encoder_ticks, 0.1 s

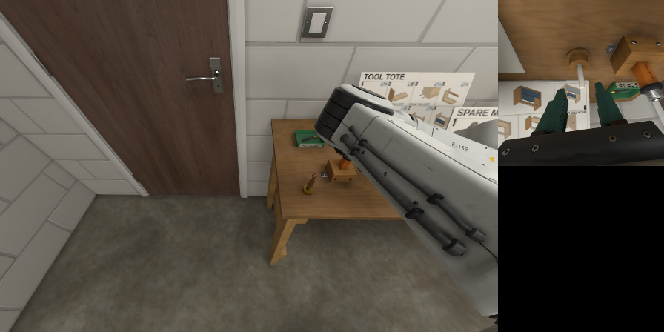R joints 12 81 110 113 137 95 57, 678 -436 124, 58 -8 -81, 14 99 0, 42. Torso joints 438. Base. Head -25 50. Camera 512 163 555, 58 -27 -77, -42 -91 0
2181,2968,3299,3335,3606,3131,2694,42,438,0,0,2048,1768,2618

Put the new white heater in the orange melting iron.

2182,2963,3304,3328,3611,3123,2696,42,438,0,0,2048,1767,2617
